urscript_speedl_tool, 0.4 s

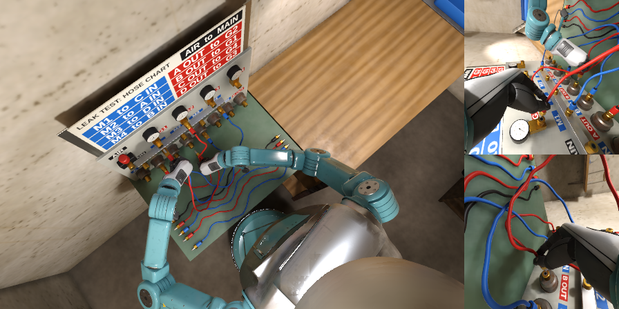R -114 1169 270, -35 81 47, -81 0 -59, 0, tips 13 38 125, 17 54 126, 7 45 62. L -197 972 220, -46 72 52, -75 0 -66, 0, tips 14 -39 125, 16 -57 127, 7 -45 63. Base. Camera 2104, 0 97 25, 100 0 0

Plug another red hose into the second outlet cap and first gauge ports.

speedl(in_tool([0.000, 0.000, 0.000, 0.00, 0.00, 0.00]), a=5) # right
rq_move(255) # right
set_thumb([0.000, 0.000, 0.000]) # right
set_index([0.000, 0.000, 0.000]) # right
set_middle([0.000, 0.000, 0.000]) # right
speedl(in_tool([0.000, 0.000, 0.000, 0.00, 0.00, 0.00]), a=5) # left
rq_move(255) # left
set_thumb([0.000, 0.000, 0.000]) # left
set_index([0.000, 0.000, 0.000]) # left
set_middle([0.000, 0.000, 0.000]) # left
set_base([0.000, 0.000, 0.000])
